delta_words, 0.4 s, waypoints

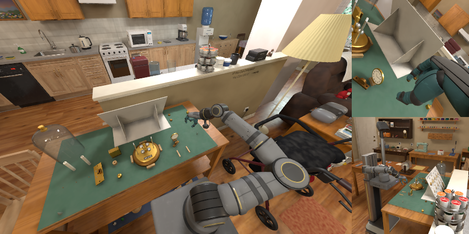R 83 517 496, -18 98 8, -78 -19 60, 19, tips 13 18 105, 13 62 106, 5 37 62. Base. Camera 706, 0 68 73, 100 0 0

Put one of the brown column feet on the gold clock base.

R left 50 down 30 away 90 tipnear 12 cw 23 tipleft 9 open 1t500499500i500500500m500500500 B500500500
